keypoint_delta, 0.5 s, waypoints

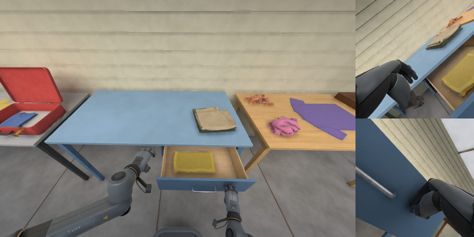R 293 796 232, 22 69 68, 11 -71 69, 0, tips 16 39 124, 24 50 124, 6 49 124, -13 51 121. L -142 578 296, 8 94 34, -18 35 -92, 46, tips 17 -15 123, 26 -78 125, 6 -78 125, -15 -79 121. Base. Head 0 43. Camera 1506, 0 68 73, 100 0 0

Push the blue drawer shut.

R500500580499503497501497503t500503499i500500500m500500500r499501500 L501500502499502494501500502t500500500i500500500m500501500r500500500 B500500500
